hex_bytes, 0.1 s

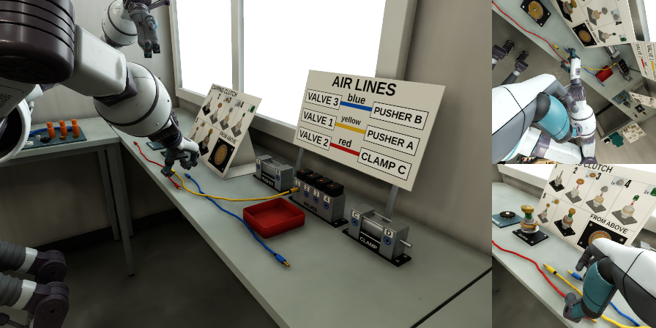R -225 426 1001, -24 95 21, 65 0 76, 36, tips 23 19 140, 23 97 142, 8 54 93. L -283 -1 1044, 33 -3 -94, 0 -100 3, 25, tips 21 -35 153, 30 -81 155, 6 -81 155. Camera 1320, 0 37 93, 100 0 0

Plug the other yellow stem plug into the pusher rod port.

83282E8257E07FF85CB25800800800800800800800800800800800800800800800CA0800800800800800800800800800
